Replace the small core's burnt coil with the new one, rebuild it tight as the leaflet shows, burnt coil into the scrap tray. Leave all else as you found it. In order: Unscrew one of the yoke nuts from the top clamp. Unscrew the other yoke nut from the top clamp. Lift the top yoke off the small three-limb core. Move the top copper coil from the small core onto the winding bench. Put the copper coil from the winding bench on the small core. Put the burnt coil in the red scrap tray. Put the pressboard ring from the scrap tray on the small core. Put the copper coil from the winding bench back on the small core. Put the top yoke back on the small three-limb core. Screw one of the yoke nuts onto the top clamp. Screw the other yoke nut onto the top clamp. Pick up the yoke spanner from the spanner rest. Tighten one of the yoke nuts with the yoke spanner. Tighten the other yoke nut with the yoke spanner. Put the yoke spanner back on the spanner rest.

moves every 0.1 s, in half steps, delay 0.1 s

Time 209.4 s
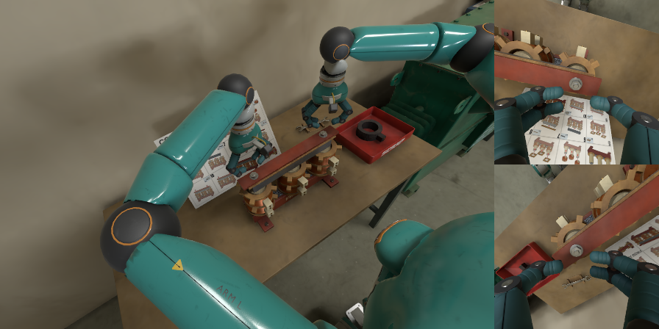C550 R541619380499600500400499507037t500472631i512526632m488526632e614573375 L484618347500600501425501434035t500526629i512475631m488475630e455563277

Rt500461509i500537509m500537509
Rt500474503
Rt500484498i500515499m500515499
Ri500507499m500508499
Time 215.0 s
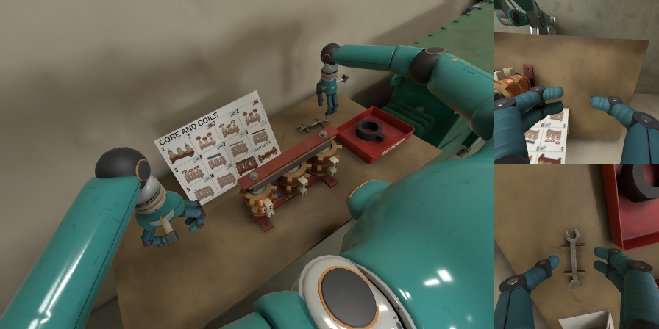C550 R561663452500600499530499405052t500465645i512534646m488533646e612597400 L443615301500600500414500448035t500526629i512475631m488475630e443561226

hold
hold
R511518509
R519538514501500498500
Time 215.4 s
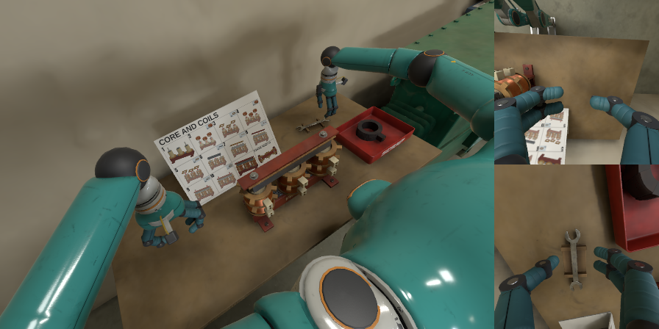C550 R561664453500600500530500405052t500465645i512534646m488533646e612597400 L443615301500600500414500448035t500526629i512475631m488475630e443561226

R524548514
R519542514
R511536509
R503532502
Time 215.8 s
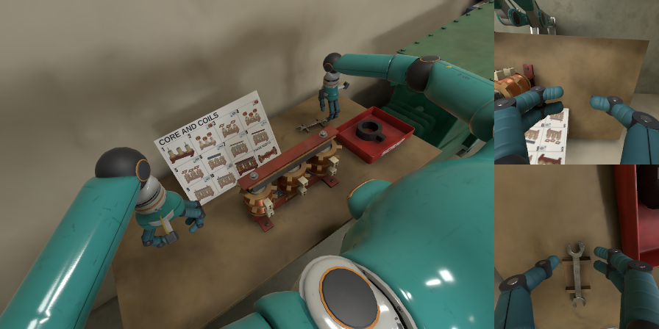C550 R565673456501600500530500405052t500465645i512534646m488533646e611602399 L443615301500600500414500448035t500526629i512475631m488475630e443561226

R500528500
R500526500
R500516500
hold
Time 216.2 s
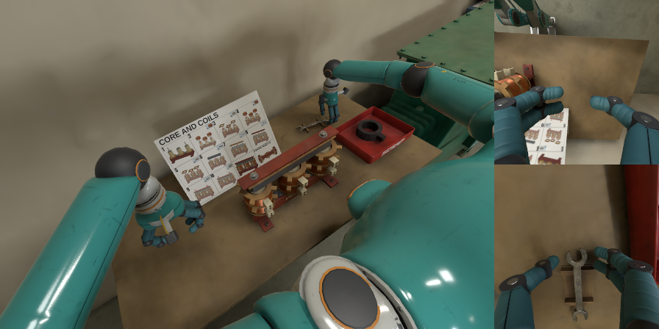C550 R566679456500600500530500405052t500465645i512534646m488533646e609605398 L443615301500600500414500448035t500526629i512475631m488475630e443561226

hold
Rt500504500i500496500m500496500
Rt500505500
Ri500495500m500496500
Rt500504500i500495500m500496500
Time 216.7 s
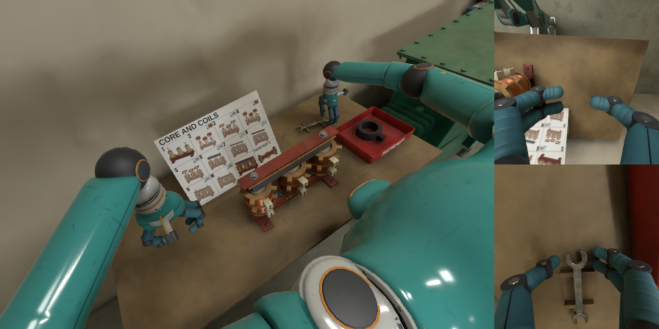C550 R566680456501600500530500405047t500467645i512531646m488531646e609605398 L443615301500600500414500448035t500526629i512475631m488475630e443561226

Rt500504500i500495500m500496500
Rt500504500i500495500m500496500
Rt500504500i500496500m500496500
Rt500504500i500496500m500496500
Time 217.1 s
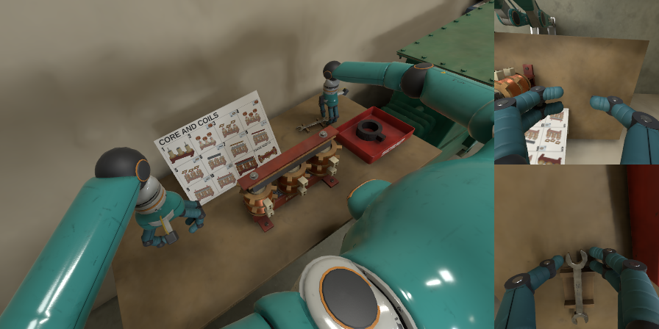C550 R566680456501600500530500405037t500472645i512526646m488527646e609605398 L443615301500600500414500448035t500526629i512475631m488475630e443561226

Rt500504500i500496500m500496500
Rt500504500i500496500m500496500
Rt500504500i500496500m500496500
Rt500499500i500501500m500496500
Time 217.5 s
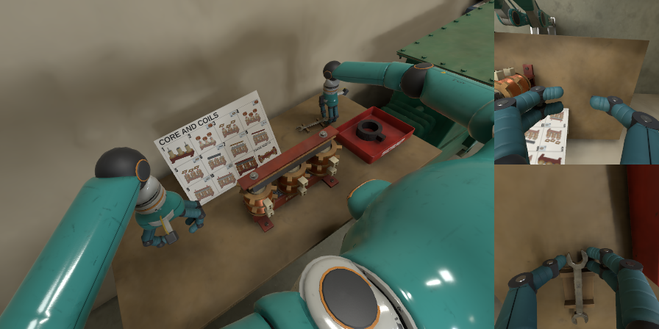C550 R566680456501600500530500405030t500476645i512522646m488523646e609605398 L443615301500600500414500448035t500526629i512475631m488475630e443561226

Ri500501500m500496500
Rm500496500
Rt500514496i500490497m500493498
Rt500525491i500482494m500486495
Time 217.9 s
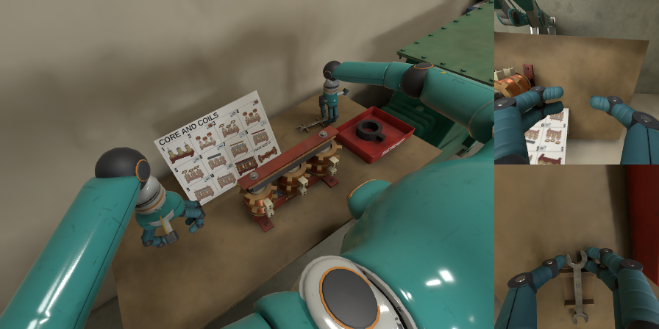C550 R566680456501600500530500405028t500475645i512522647m488519646e609605398 L443615301500600500414500448035t500526629i512475631m488475630e443561226

Rt500519494i500487496m500490496
Rt500518493i500485495m500487495
Rt500521491i500482494m500484494
Rt500523490i500481493m500482493
Rt500525489i500480493m500481492
Rt500525488i500479492m500480492
R500496500t500526488
R500488500i500478492m500479492
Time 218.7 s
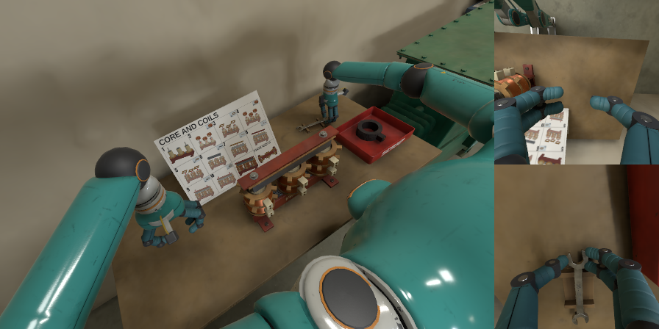C550 R566680456501600500530500405023t500479645i512520646m488518646e609605398 L443615301500600500414500448035t500526629i512475631m488475630e443561226

R500466500t500527487m500479491
R500442500i500477491m500478491
R501416498t500528486m500478490
R504400498500502500500t500531484i500474489m500475488
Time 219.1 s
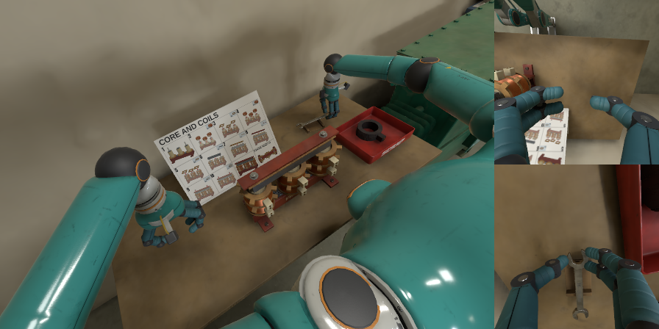C550 R566671456501600501530500405023t500479645i512520646m488518646e611602399 L443615301500600500414500448035t500526629i512475631m488475630e443561226

R506394494t500532483i500473489m500474488e526442507
R505394491499504502500e523442505
R505392491e517446503
R505392491500502500500e511448502
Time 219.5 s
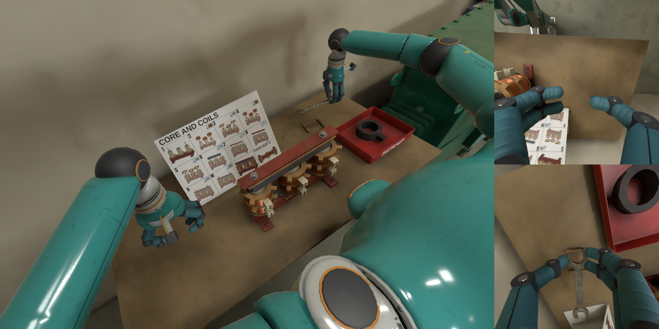C550 R567648455500600501528501404023t500480645i512520646m488518646e617591400 L443615301500600500414500448035t500526629i512475631m488475630e443561226

R505394491498504499500
R506394490
R507402481500502500500
R508416467500502500500
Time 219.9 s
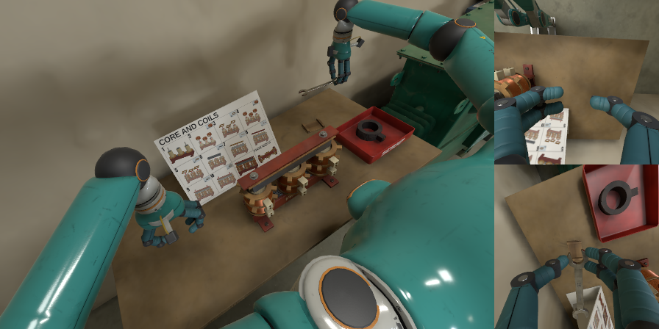C550 R568626452500600500526500404023t500480645i512520646m488518646e619580400 L443615301500600500414500448035t500526629i512475631m488475630e443561226

R510444441500504500500
R513470417500504500500
R514488403500504500500e570488484
R514496403499504502500e564488483
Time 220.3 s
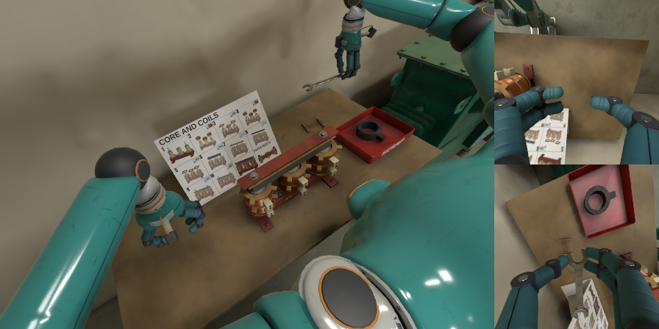C550 R570615438501600501524501403023t500480645i512520646m488518646e628575398 L443615301500600500414500448035t500526629i512475631m488475630e443561226

R512502418497504501500e549490485
R507504441497504501500e531498491
R503502469
hold
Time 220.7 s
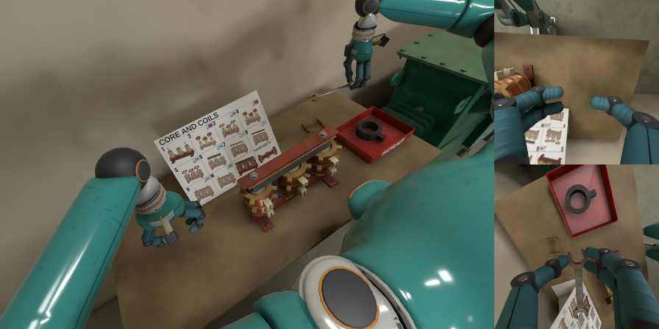C550 R572615422501600501521501402023t500480645i512520646m488518646e639573395 L443616301500600500414500448035t500526629i512475631m488475630e443561226

R501500498
hold
B499500500
B490502500
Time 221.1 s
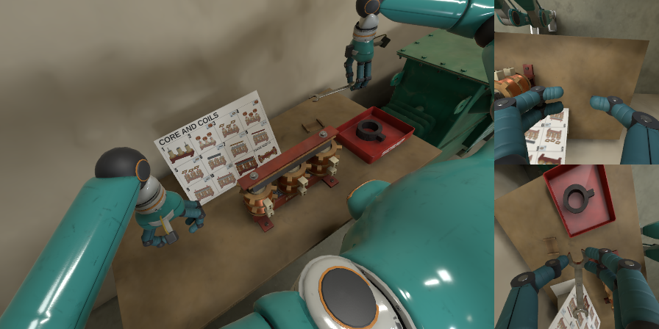C550 R572615422501600500521500402023t500480645i512520646m488518646e639573395 L443615301500600500414500448035t500526629i512475631m488475630e443561226

R500500500 B476506500
B461510499
B453512499
B454512500
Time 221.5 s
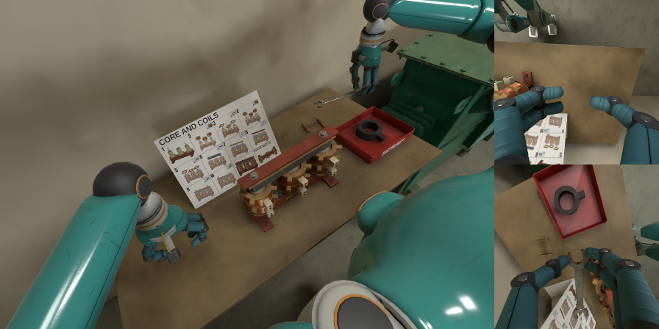C550 R576616411501600500521500402023t500480645i512520646m488518646e642573386 L447615290500600499414500449035t500526629i512475631m488475630e446561218

B464509500
Rt500531484m500473487 B481505500
hold
hold
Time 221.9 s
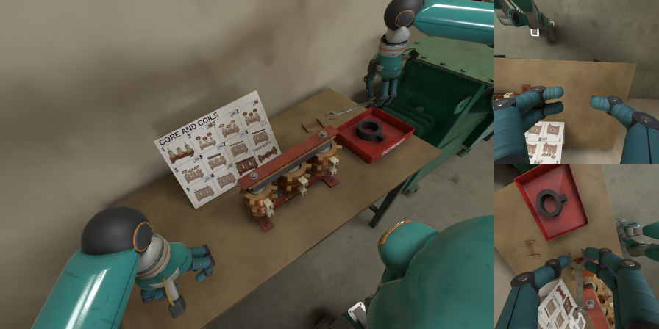C550 R580615396500600501521501402023t500480645i512520646m488518646e647573371 L451615275500600500414500449035t500526629i512475631m488475630e450561202

hold
hold
hold
hold
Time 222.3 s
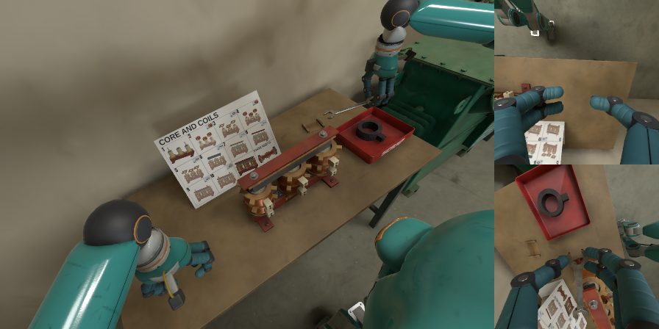C550 R580615398501600500521500402023t500480645i512520646m488518646e646573372 L450615277500600500414500449035t500526629i512475631m488475630e450561203

hold
hold
hold
R502502497
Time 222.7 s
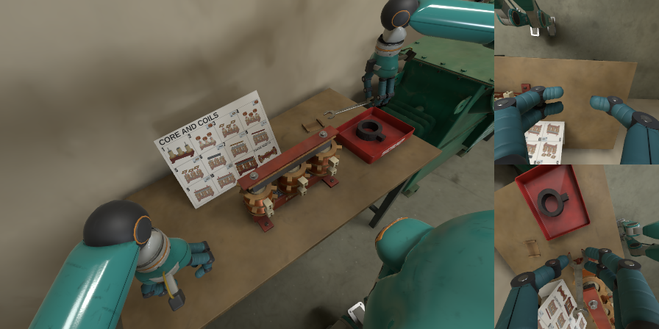C550 R580615398501600500521500402023t500480645i512520646m488518646e646573371 L450615277500600500414500449035t500526629i512475631m488475630e450561203

R505520484499500502500
R509536473496500502500
R510542468496500502500
R509536470
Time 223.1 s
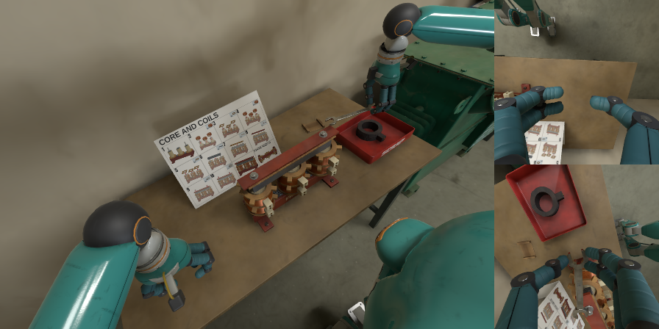C550 R581621394500600499521499402023t500480645i512520646m488518646e649574371 L450615277500600500414500449035t500526629i512475631m488475630e450561203

R504522481499500502500
hold
hold
hold
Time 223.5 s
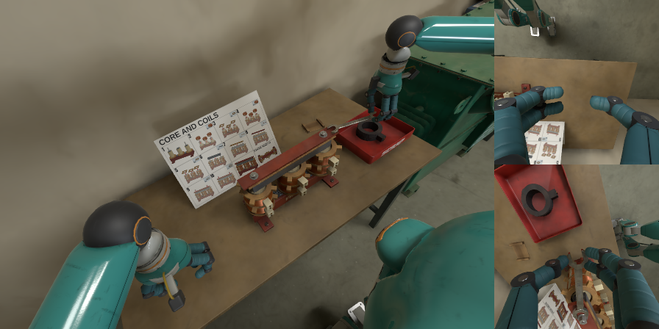C550 R582624391499600498521498402023t500480645i512520646m488518646e652576370 L450615277500600500414500449035t500526629i512475631m488475630e450561203

hold
hold
R497500498
R492500498498500499500
R489502496
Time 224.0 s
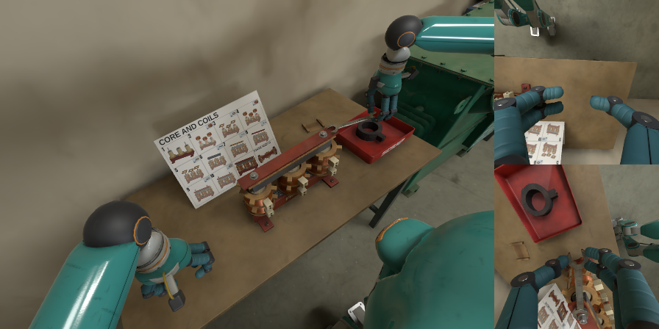C550 R581625391499600498521498402023t500480645i512520646m488518646e652576370 L450615277500600500414500449035t500526629i512475631m488475630e450561203

R489502496
R489500496
R489498496
R489500496
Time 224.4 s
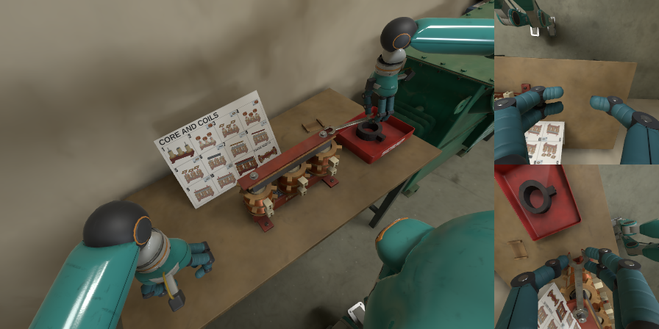C550 R579625390500600497521497402023t500480645i512520646m488518646e650576371 L450615277500600500414500449035t500526629i512475631m488475630e450561203

R489500496
R489502496499500502500
R490502494
R491502495
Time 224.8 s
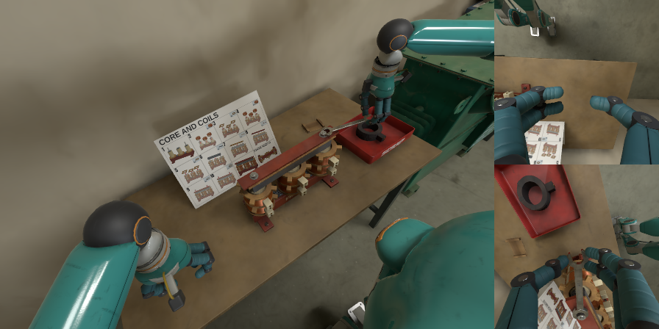C550 R577625389499600497521497402023t500480645i512520646m488518646e648577372 L450615277500600500414500449035t500526629i512475631m488475630e450561203

R490500497
R489502496
R490502494
Rt500530485m500473486
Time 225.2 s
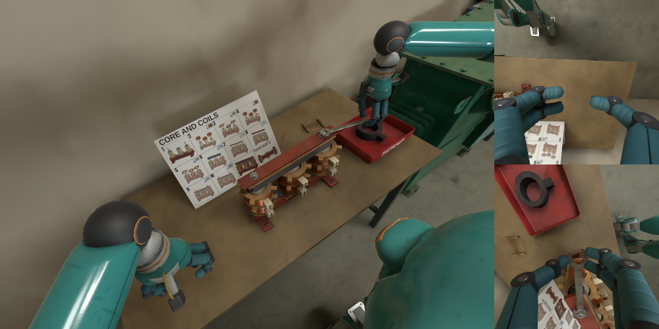C550 R575626388499600497521497402023t500480645i512520646m488518646e646577372 L450615277500600500414500449035t500526629i512475631m488475630e450561203

hold
hold
R501500491504508500500
R502502480507516500500
R502502466504526500500
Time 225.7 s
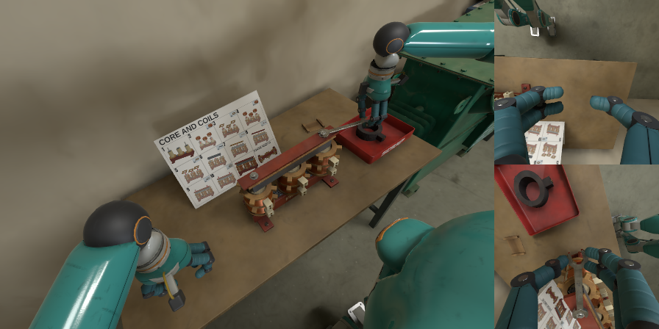C550 R574626387500600498519498402023t500480645i512520646m488518646e646577372 L450615277500600500414500449035t500526629i512475631m488475630e450561203

R503500457502534501500
R498498452500538500500e507488497
R496500449499538502500
R490500447499538502500
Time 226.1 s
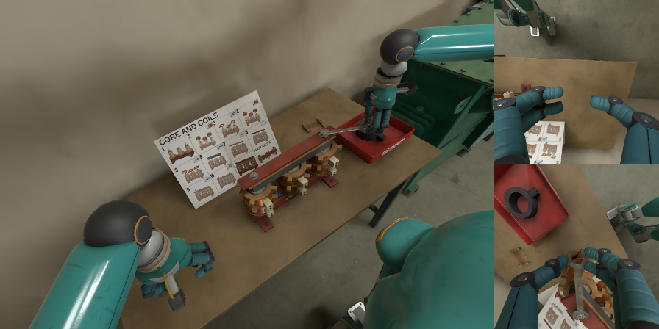C550 R575626379500600501496501400023t500479645i512519646m488517645e648576371 L450615277500600500414500449035t500526629i512475631m488475630e450562203

R487498448499538502500
R483498447499538502500
R479500450499538502500
R473500451499538502500t500533484i500475489m500476488
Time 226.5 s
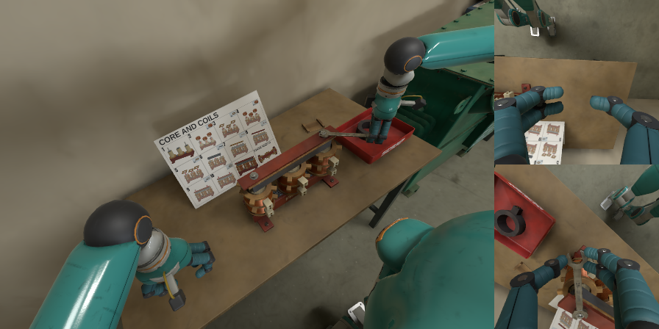C550 R573626369500600500468500405023t500478645i512519646m488517645e647575372 L451615277500600500414500449035t500526629i512475631m488475630e450562203

R471498452499538502500
R465498453499538502500
R461500456499538502500
R459500459501538503500e454492507
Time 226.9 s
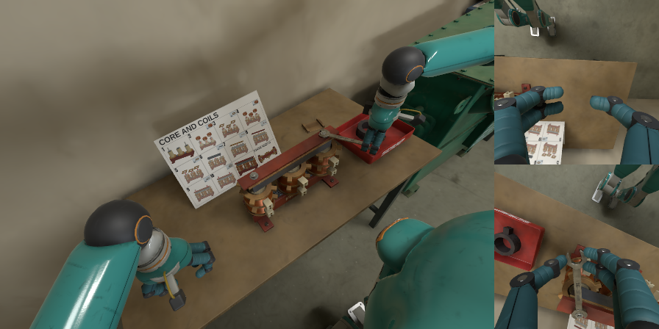C550 R569626360501600500442501418023t500478645i512518646m488516645e640575374 L451615277500600500414499449035t500526629i512475631m488475630e450562203

R456498461500538504500
R452498464500536504500t500534483i500477490m500477489
R448500466498536503500
R445498471498538503500
